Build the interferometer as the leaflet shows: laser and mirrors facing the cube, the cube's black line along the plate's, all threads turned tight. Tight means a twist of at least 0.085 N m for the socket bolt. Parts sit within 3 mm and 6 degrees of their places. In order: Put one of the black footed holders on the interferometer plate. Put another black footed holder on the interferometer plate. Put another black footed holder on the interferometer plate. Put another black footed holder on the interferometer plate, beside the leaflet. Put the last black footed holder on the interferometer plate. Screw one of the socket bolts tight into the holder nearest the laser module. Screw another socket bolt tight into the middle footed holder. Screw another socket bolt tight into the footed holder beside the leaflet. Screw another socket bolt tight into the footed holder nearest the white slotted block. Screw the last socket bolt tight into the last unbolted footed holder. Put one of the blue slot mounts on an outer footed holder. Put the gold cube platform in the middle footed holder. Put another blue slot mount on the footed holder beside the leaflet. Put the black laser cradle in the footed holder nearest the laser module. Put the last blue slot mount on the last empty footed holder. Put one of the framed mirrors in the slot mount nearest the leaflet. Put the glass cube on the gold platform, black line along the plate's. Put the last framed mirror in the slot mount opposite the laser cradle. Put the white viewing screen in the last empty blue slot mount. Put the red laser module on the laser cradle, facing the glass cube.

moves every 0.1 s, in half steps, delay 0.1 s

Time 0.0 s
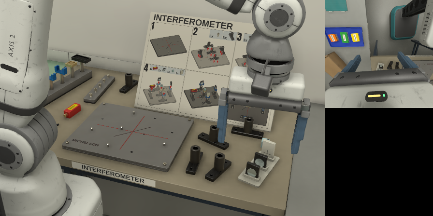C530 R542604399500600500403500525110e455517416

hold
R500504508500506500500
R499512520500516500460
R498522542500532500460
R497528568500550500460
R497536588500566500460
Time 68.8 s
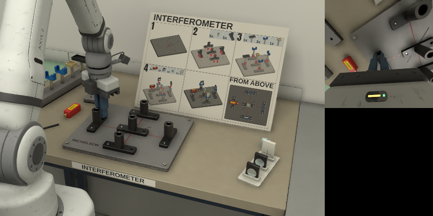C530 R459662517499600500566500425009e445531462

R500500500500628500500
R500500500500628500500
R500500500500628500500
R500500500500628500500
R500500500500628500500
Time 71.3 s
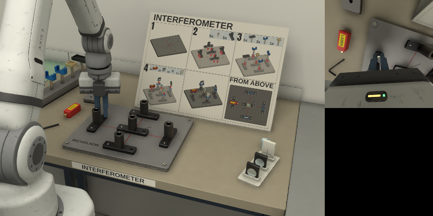C530 R459662517500600500600500500009e445531462

hold
R500500500500500500510
R500500500500500500505
hold
hold
hold
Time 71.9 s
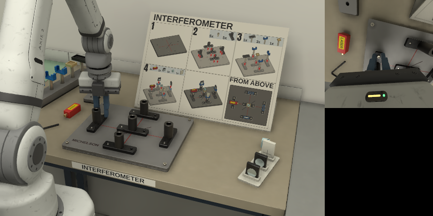C530 R459662518500600500600500497014e445531462

hold
R500492500500474500500
R500480500500426500500
R500476500500388500500
R500486500500374500500
R500498500500374500500
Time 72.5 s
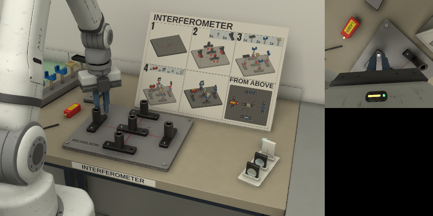C530 R459659517500600500587500549014e445530460

R500500500500372500500
R500500500500372500500
R500500500500372500500
R500500500500372500500
R500500500500372500500
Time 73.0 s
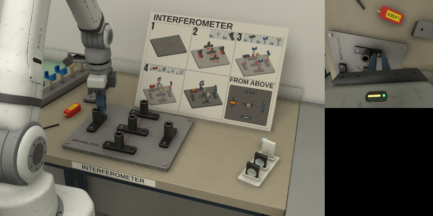C530 R459659518500600500495500600014e445529460

R500498500500372500500
R500500500500372500500
R500500500500372500500
R500500500500374500500
R500498500500374500500
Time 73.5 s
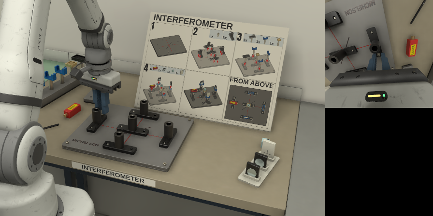C530 R459659518500600500408500540014e445529460

R500500500500372500500
R500500500501372499500
R500500500501372499500
R500498500500372500500
R500500500499372499500
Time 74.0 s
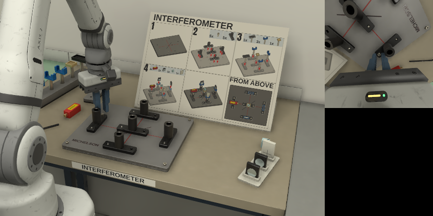C530 R459659518500600500423500436014e445529460

R500500500500372500500
R500500500501372499500
R501500499500372500500
R500500500500372500500
R500506500500372500500
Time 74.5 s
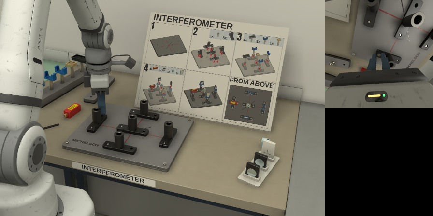C530 R459659518500600500523500403014e445529460

R500518500501372499500
R499522499501396499500
R499514499500436500500
R500504500500472500486
hold
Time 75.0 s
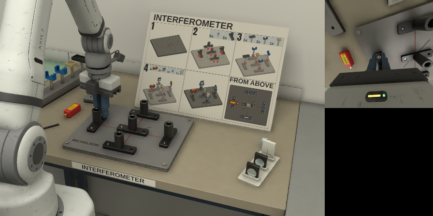C530 R459662518500600500588500452014e445531462

hold
hold
hold
hold
R500500500500526500500
R500500500500570500500
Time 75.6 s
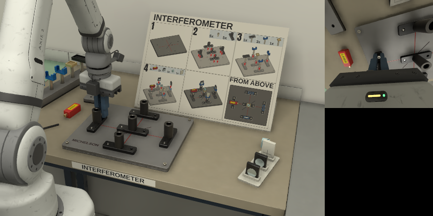C530 R459662518500600500589500454008e445531462

R500500500500604500500
R500502500500618500500
R499502501500620500500
R499502501500620500500
R499502501500620500500
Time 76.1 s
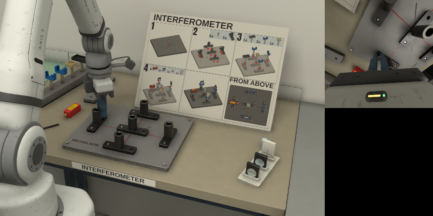C530 R459662518500600500527500404008e445531462

R499500501500620500500
R499500501500620500500
R499500501501620501500
R499500501501620501500
R499500501500620500500
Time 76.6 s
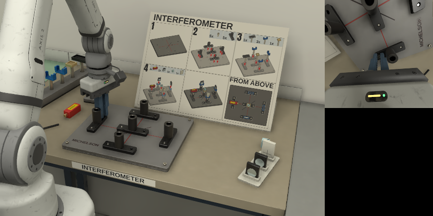C530 R459662517500600500430500428008e445531462

R499500501500620500500
R499502501500620500500
R500502503501620501500
R500502503501620501500
R500502503500620500500
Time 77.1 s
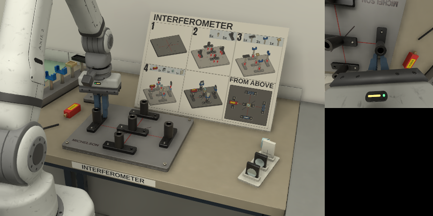C530 R459662517500600500403500524008e445531462

R500502503500620500500
R501502501500622500500
R501502501500620500500
R500502500500620500500
R500502500500620500500
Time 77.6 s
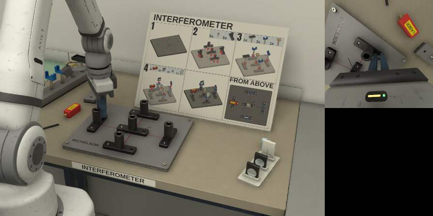C530 R459662517500600499472500596008e445531462

R500502500500620500500
R500502500500620500500
R500502500500622500500
R500502500500622500500
R500502500500622500500
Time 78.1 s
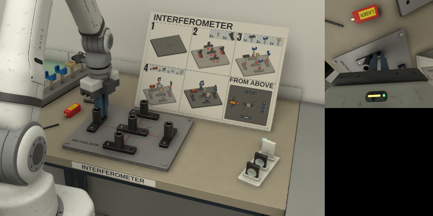C530 R459662518500600500568500573009e445531462

R500502500500620500500
R500502500500596500500
R500502500500552500500
hold
hold
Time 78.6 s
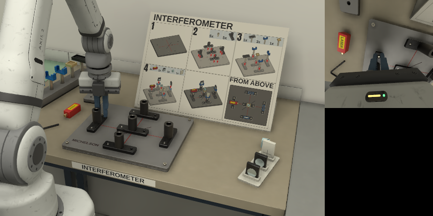C530 R459662518500600500600500498008e445531462

hold
R499502499500500500510
R499502499500500500505
hold
hold
R500494500500474500500
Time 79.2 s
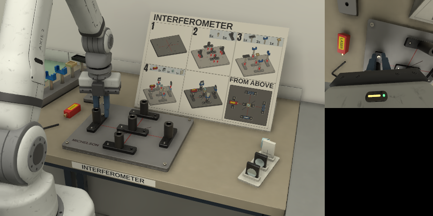C530 R459662517500600500600500496013e445531462

R500482500500430500500
R500478500500394500500
R500486500500380500500
R500496500500380500500
R501500501500380500500
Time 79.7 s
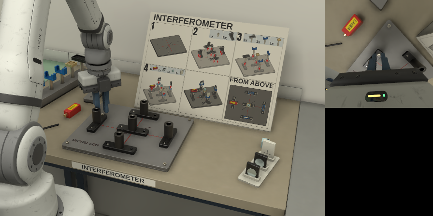C530 R459659517500600500584500555013e445530460

R500500500500380500500
R500500500500380500500
R500500500500380500500
R500498500500380500500
R500506500500402500500
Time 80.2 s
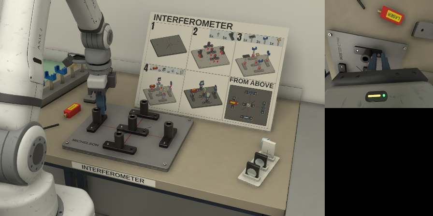C530 R459659518500600500495500600013e445529460

R500520500500444500500
R500526500500478500500
R500516500500494500500
R500504500500498500487
hold
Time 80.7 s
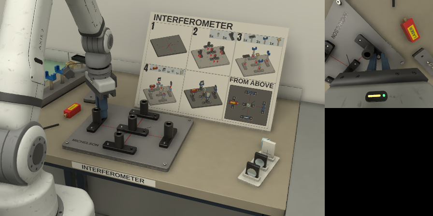C530 R459662518500600500450500587013e445531462

hold
hold
hold
hold
R499504501500526500500
R499504501500574500500
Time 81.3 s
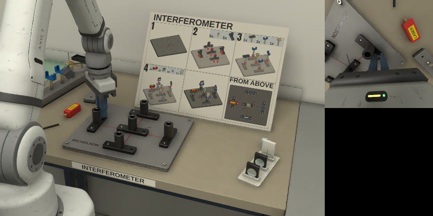C530 R459662518500600500450500586008e445531462

R499504501500614500500
R499504501500630500500
R500504500500632500500
R500504500500632500500
R500504500500630500500
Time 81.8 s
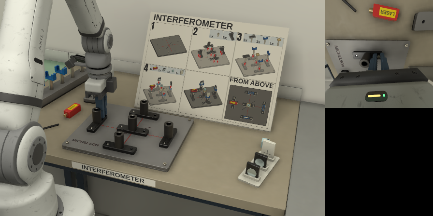C530 R459662518500600500533500594009e445531462

R500504500500630500500
R500504500500604500500
R500504500500558500500
hold
hold
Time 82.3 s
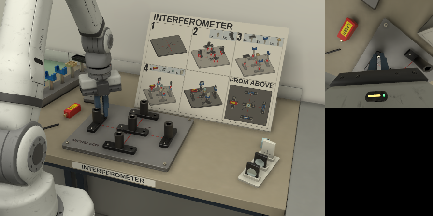C530 R459662518500600500595500533009e445531462

hold
R500504500500500500510
R500504500500500500505
hold
hold
R496496498
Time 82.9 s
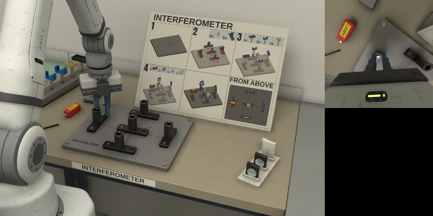C530 R460662518500600500595500531017e445531462

R497478500
R499444501
R500406500
R500392506500492500500
R497400514500476500500
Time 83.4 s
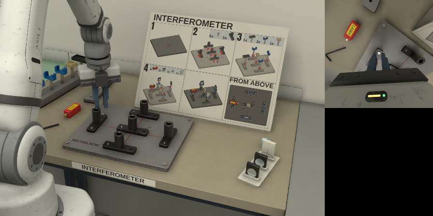C530 R459652518500600500595500531014e443527456

R493426528500448500509
R490456545500420500500
R487484556500400500500
R485508563500390500500
R486522562500388500500
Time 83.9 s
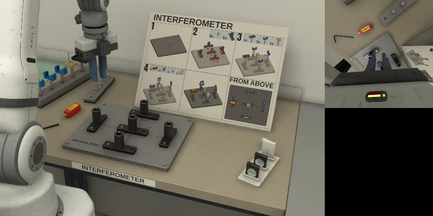C530 R457636526500600500567500574022e441525452

R486532562500388500500
R485538560500388500500
R485544560500388500500
R486548562500388500500
R486548562500388500500
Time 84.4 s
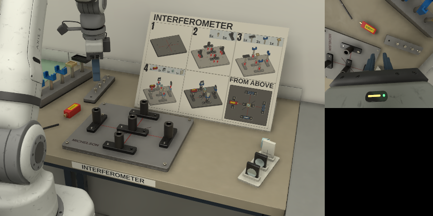C530 R453644541500600499477501597023e441533466

R486548562501388501500
R485544560503390500500
R487540550503404500500
R491534538501428499500
R495524521500456500500
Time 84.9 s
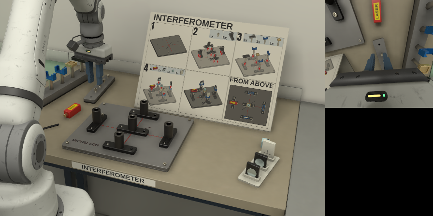C530 R449655556500600500408500539023e440545481

R498512510
hold
hold
R499504499
R499510499
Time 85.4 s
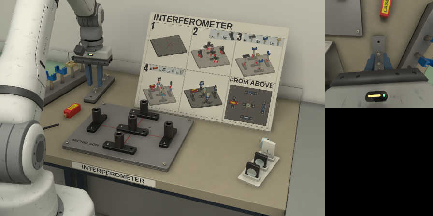C530 R449659559500600500402500520023e440548484

R499514499
R501516499
R500516500
R500514500
hold
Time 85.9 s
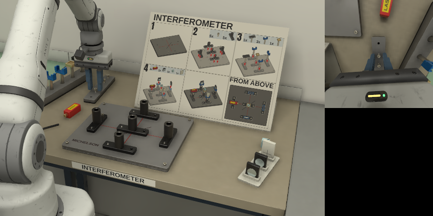C530 R449662559500600500402500520023e440549485

hold
R501500499500500500477
hold
R500500500
hold
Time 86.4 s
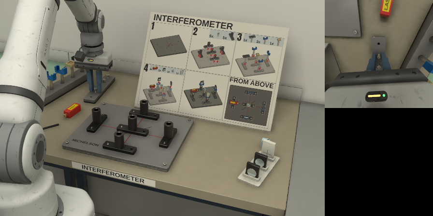C530 R449663559500600500402500520011e441550485

hold
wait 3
R500484500
R501470499
R502460496500496500500
R506462489500490500500
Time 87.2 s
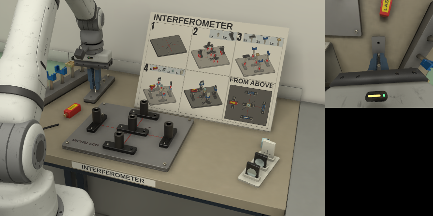C530 R449660559500600500402500520008e440548484

R518464472500472500500
R533466450500450500500
R547468430500430500500
R553470419500418500500
R557472414499412499500
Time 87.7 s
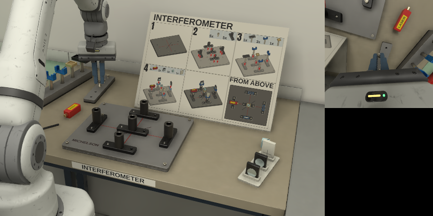C530 R455652550499600500401499488008e443540475

R559474413499410499500
R559476413499410499500
R557478412500410500500
R557482412500410500500
R556486413499410499500
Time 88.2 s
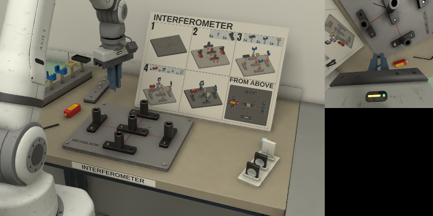C530 R469645529499600500437500422008e448530459

R557492414499410499500
R556498413499410499500
R557506414500412500500
R553516421500418500500
R541528438499436499500
